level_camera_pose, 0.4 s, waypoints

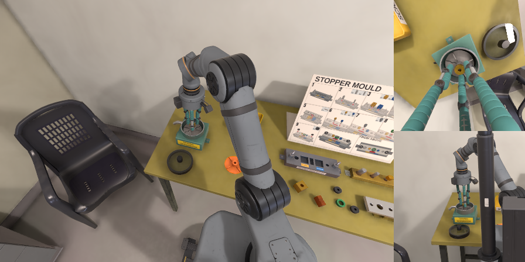R -20 634 521, 0 100 0, -2 0 -100, 33. Base. Camera 1586, 0 80 60, 100 0 0
R495659380500600500498500400033 B500500500

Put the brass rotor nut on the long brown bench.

R495659380500600500420500440033 B500499500
